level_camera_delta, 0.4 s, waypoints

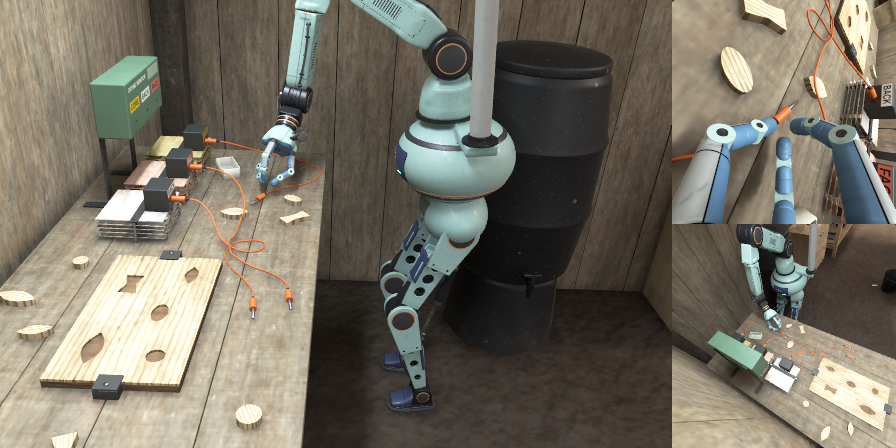R -157 664 1494, -26 65 -71, -93 -37 1, 17, tips 0 -18 145, 14 8 145, -13 7 145. Base. Camera 1529, 2 47 88, 100 -3 0

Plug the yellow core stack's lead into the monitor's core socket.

R489521475500502500485t500500502i502501502m497502502 B500500500
